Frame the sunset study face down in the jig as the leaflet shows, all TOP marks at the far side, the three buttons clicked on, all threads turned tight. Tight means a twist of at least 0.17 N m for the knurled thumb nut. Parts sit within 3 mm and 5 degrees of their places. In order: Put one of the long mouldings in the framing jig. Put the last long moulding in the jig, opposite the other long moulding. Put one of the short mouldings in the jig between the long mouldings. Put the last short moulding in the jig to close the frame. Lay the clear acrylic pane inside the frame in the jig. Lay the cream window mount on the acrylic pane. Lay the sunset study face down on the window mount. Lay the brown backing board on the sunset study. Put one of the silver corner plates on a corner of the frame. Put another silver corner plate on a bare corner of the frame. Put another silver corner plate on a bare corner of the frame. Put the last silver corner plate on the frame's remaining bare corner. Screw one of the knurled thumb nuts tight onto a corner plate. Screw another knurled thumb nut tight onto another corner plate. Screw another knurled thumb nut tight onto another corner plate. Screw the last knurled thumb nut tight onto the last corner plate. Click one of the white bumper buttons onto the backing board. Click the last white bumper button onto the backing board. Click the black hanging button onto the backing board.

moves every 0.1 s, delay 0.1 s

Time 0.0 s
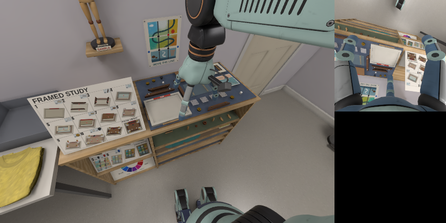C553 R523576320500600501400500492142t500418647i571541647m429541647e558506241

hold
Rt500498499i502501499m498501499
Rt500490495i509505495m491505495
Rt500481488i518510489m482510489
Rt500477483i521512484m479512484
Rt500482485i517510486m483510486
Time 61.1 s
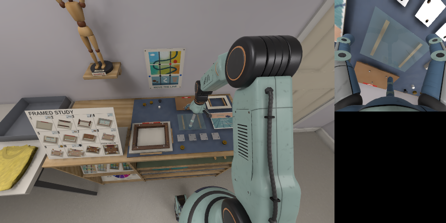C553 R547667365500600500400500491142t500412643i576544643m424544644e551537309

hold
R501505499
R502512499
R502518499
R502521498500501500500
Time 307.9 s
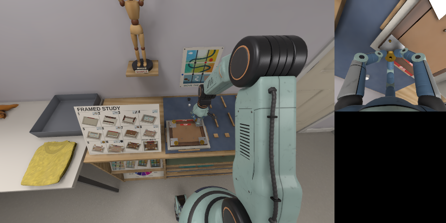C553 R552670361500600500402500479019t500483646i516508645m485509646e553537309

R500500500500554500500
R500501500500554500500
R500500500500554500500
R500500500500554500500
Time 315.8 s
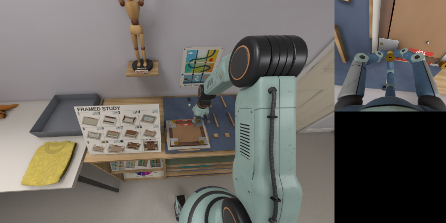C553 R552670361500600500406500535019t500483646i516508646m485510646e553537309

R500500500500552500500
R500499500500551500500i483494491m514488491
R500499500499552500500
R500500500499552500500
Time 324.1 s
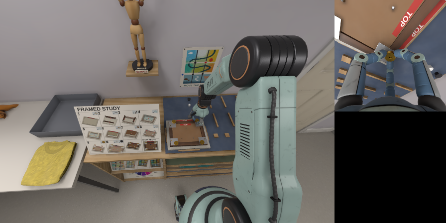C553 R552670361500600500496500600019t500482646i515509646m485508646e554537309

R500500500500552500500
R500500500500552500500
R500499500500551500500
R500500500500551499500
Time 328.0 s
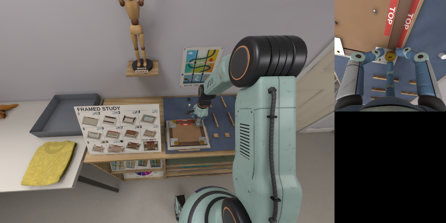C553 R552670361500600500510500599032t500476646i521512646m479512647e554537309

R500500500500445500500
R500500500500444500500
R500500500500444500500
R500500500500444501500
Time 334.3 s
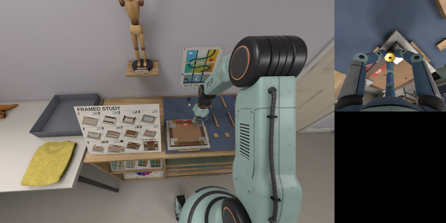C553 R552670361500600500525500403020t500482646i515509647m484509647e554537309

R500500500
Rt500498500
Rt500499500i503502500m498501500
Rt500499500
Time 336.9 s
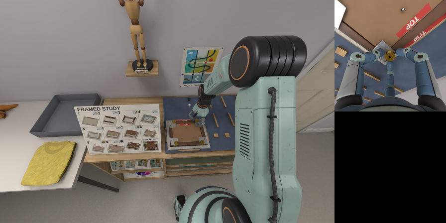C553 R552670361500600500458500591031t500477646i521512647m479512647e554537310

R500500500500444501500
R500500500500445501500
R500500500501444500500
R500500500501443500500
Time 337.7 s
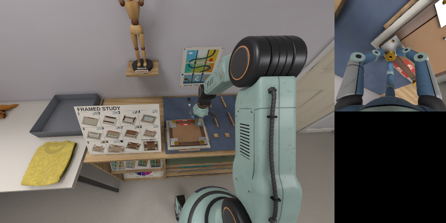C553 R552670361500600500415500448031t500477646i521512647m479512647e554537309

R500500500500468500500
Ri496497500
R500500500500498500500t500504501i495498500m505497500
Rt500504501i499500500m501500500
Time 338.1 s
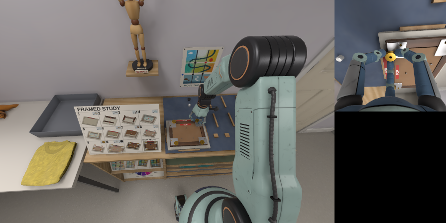C553 R552670361500600500450500413024t500480646i518510647m483510647e554537310

R500500500t500505500
Rt500504497i493496496m508496496
Rt500508495i486492493m514492492
Rt500512493i481489489m519489489
Ri482490490
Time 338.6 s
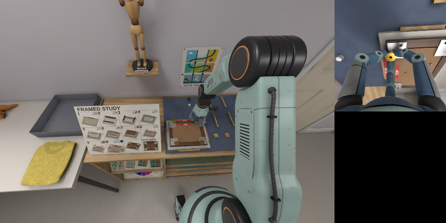C553 R552670361500600500451500413020t500483646i516509646m484509647e554537309

Ri483491491m517490491
hold
hold
R500499500500523500500
R500499500500546500500
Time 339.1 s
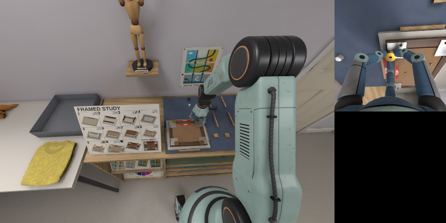C553 R552670361500600500451500413019t500483646i516508646m485509646e554537310

R500500500500553500500
R500500500500554500500
R500499500500554499500
R500499500500554499500
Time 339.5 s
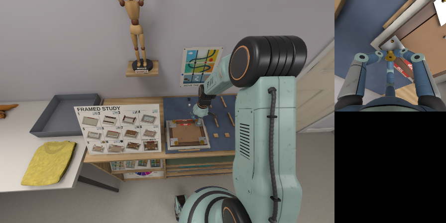C553 R552670361500600500405500469019t500483646i516508646m485509646e554537309

R500500500500554500500
R500500500500554500500
R500499500500554500500
R500499500500553500500i482492491m516490491
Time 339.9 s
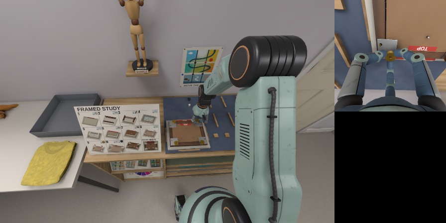C553 R552670361500600500413500549019t500483646i516508646m485509646e553537309

R500500500500554500500
R500500500500554500500
R500499500500555500500
R500499500500554500500
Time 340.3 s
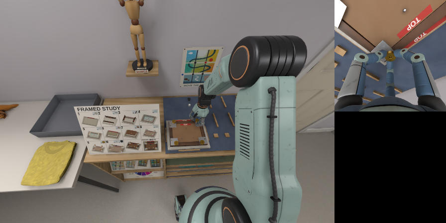C553 R552670361500600500476500597019t500483646i515509646m485508646e553537309

R500499500500554500500
R500500500500554500500
R500500500500554500500
R500499500500550500500
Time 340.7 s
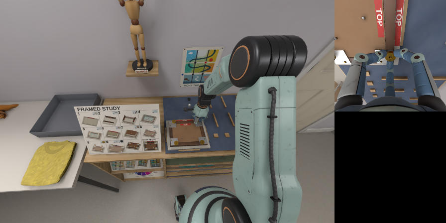C553 R552670361500600500554500584019t500483646i515509646m485508647e553537309

R500499500500531500500
R500499500500511500500
hold
hold
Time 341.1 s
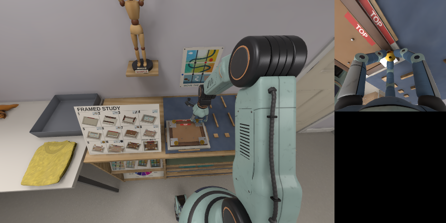C553 R552670361500600500587500549019t500483646i516508646m485509647e554537309

R500500500500510500500t500514493i480491489m519488489
R500500500500520500500t500516492i478490487m521487487
R500499501500524500500
R500499501500524500500
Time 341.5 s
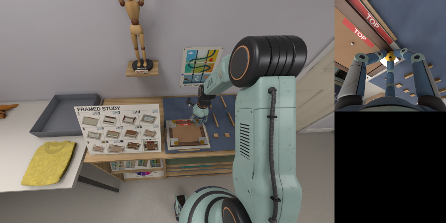C553 R552670361500600500593500536019t500483646i516508646m485509646e553537309

R500500500500522500500
R500500500500521500500
R500499500500518500500
R500499500500515500500i477491487m520485487
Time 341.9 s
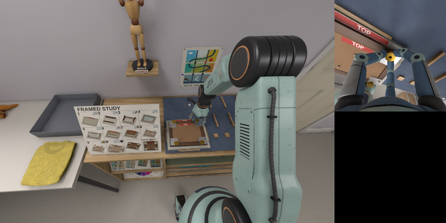C553 R552670361500600500600500499019t500483646i516507646m486510646e554537309

R501499500500513500500
R501500500500511500500i475493487m519484487
R500500500500509500500
R500499500500508500500i475496487m520484486
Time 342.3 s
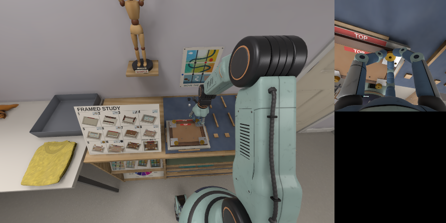C553 R552670361500600500598500482018t500483646i516505646m485510647e554537309

R500499500500507500500
R500499500500505500500
R500500500500503500500
Rm519483486
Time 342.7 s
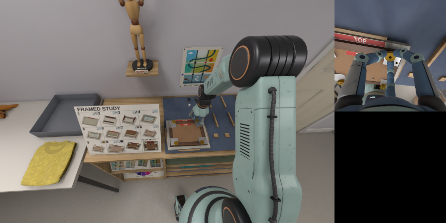C553 R552670361500600500596500473018t500483646i515509646m486510647e554537309

hold
hold
R500499500500504500500
R500499500500508500500i478491487m519483486
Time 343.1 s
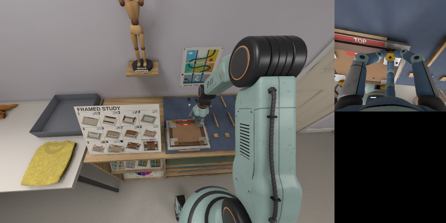C553 R552670361500600500596500472018t500483646i514509646m485509647e554537309

R500500500500509500500
R500500500500508500500
R500499500500507500500
R500499500500506500500
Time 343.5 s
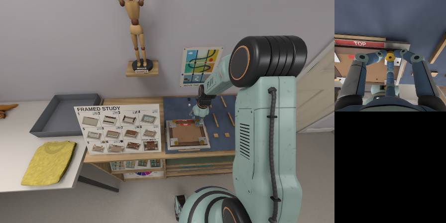C553 R552670361500600500592500461018t500483646i514509646m485509647e554537309

R500500500500504500500
hold
hold
R500499500500503500500
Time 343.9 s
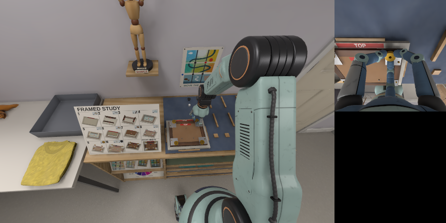C553 R552670361500600500590500456018t500483646i515509646m485509646e554537309

R500499500500506500500
R500500500500508500500t500516491m518482486
R500500500500508500500
R500499500500507500500
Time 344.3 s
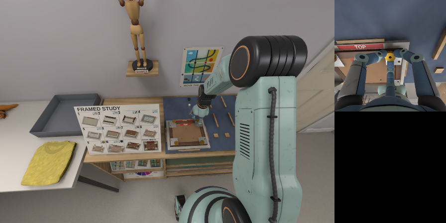C553 R552670361500600500587500450018t500483646i515508646m485509646e554537309

R500499500500505500500
R500500500500503500500
hold
hold
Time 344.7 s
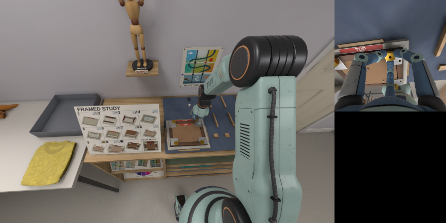C553 R552670361500600500583500444018t500483646i515508646m485509646e554537309

R500499500500504500500
R500499500500507500500
R500500500500507500500
R500500500500506500500
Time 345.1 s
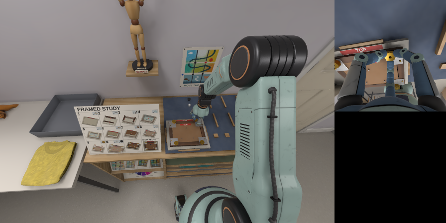C553 R552670361500600500580500440018t500483646i515508646m485509646e554537309

R500499500500504500500
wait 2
Rt500513494i483494492m514486491
Rt500504498i494498497m505495497
Rt500499500i501501500m499500500
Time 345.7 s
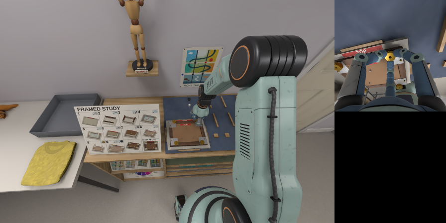C553 R552670361500600500577500436018t500483646i515508646m485509646e554537309

Rt500497500i502502500m497501500
Rt500496500i503503500m496502500
hold
Rt500499500i503502500m497502500
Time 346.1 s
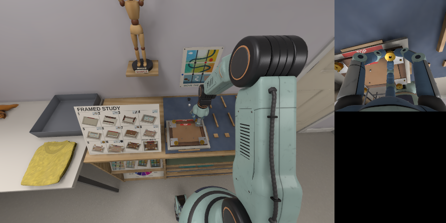C553 R552670361500600500577500436026t500479646i518510646m482511647e554537309

Rt500499500m498501500
Rt500499500i501501500
Rm499500500
Rt500499501i500501500
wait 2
R500491501
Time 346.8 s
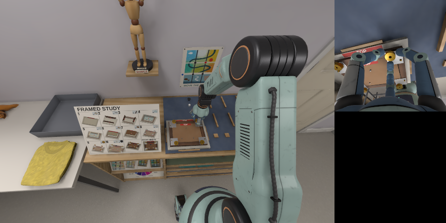C553 R552670361500600500576500436031t500476647i520512647m480512647e554537309

R500483503t500502500i499499500m501499500
R498480512
R495483524500499500500
R493489539500497500500
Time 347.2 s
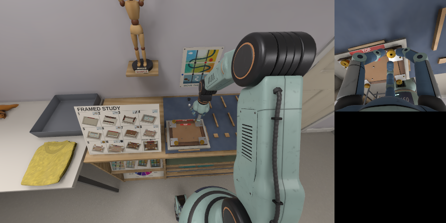C553 R551663365500600500576500436029t500478647i520511647m480511647e553535307

R491497550500497500500
R490501556500497500500
R490501558500497500500
R491503549501497500500
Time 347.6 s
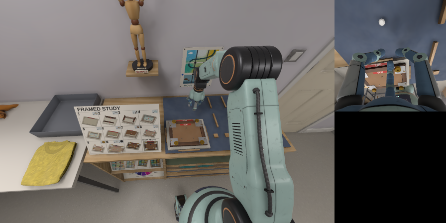C553 R547661387500600499579499439028t500478647i519511647m480511647e552545315

R493508538501498500500
R496513523
R498515510501499500500
R499510503
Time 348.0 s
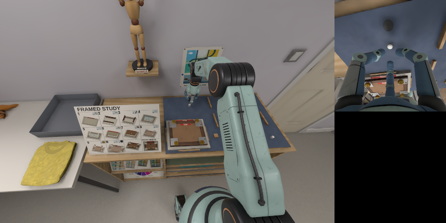C553 R545665401500600499581499441028t500478647i519511647m481511647e550561324

hold
hold
hold
R501511499
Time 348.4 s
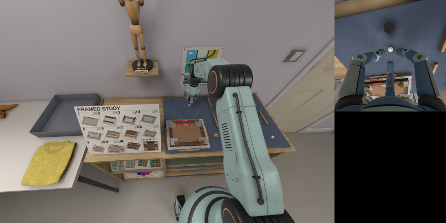C553 R545667401500600500581500442028t500478647i519511647m481511647e550562325

R501521499
R500525500
R500520500
R500512499
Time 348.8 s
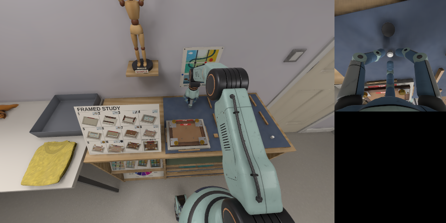C553 R545675401500600500581500442028t500478647i519511647m481511647e550566327

hold
hold
R500500500t500506500i496498500m505497500
hold
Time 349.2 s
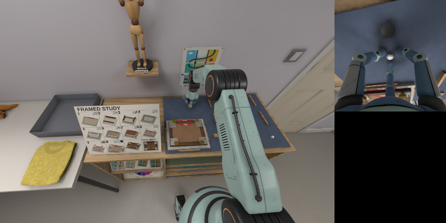C553 R545677401500600500581500442028t500479647i519511647m481511647e550568327

Rt500506500i496498500
Rt500506500i495498500m505497500
Rt500506500i496498500m505497500
Rt500506500i496497500m505497500
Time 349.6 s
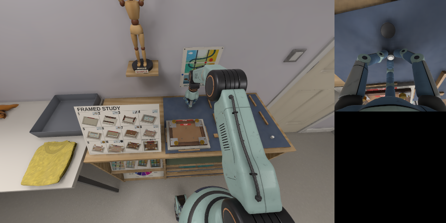C553 R545677401500600500581500442015t500487647i514509647m486508647e550568327

Rt500502499i498498499m503499499
Rt500505497i494496496m507496496
Rt500508495i489494494m511494493
Rt500509495i488494494m511493493
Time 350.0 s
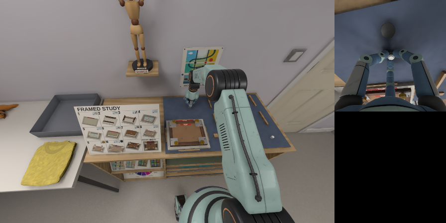C553 R545677401500600500581500442012t500488647i514508647m488507647e550568327

hold
Ri489494494
hold
Rm511494494
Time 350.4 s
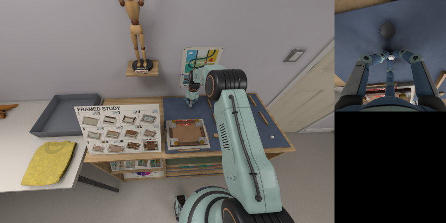C553 R545677401500600500581500442011t500489646i513508646m488507647e550568327

hold
R500499500
R500492500
R500483499
R499473495
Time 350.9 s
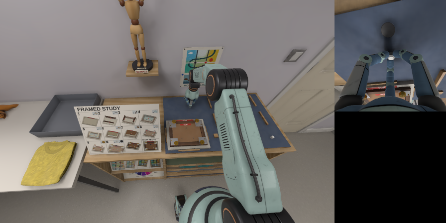C553 R545675401500600500581500442011t500489646i513508646m488507647e550567327

R496468488
R492475475
R489487462
R486495451
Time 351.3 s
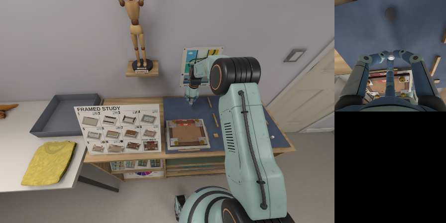C553 R542664393500600501581500442011t500489646i513508646m488507647e549555322

R485499444
R483500440
R483500439
R483500439
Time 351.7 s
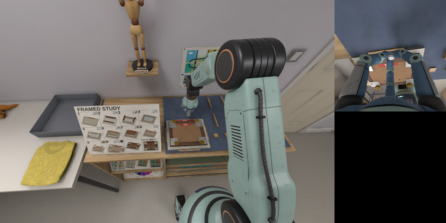C553 R536663368500600501581500442011t500489646i513508646m488507647e546539310

R483500441
R484500444
R486500448
R488500457
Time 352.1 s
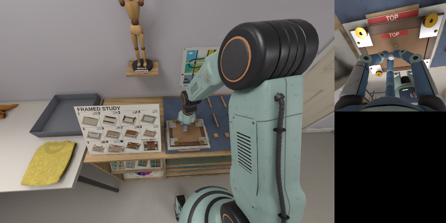C553 R528663343500600501581500442011t500489646i513508646m488507647e542528299

R491501469
R495506482
R498510492
R499508497
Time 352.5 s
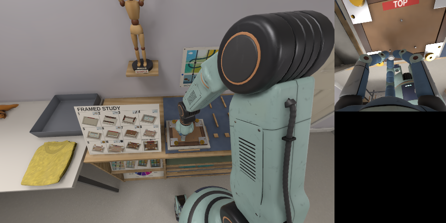C553 R525665331500600501581500442011t500489646i513508646m488507647e540524293

hold
hold
hold
hold
hold
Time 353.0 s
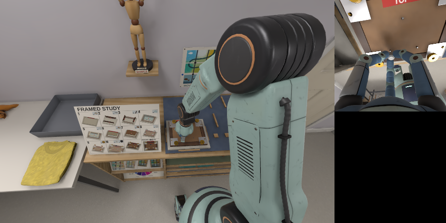C553 R525666330500600500581500442011t500489646i513508646m488507647e539525294

hold
R500501500
hold
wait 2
R499505501t500511494i485491491m515493491
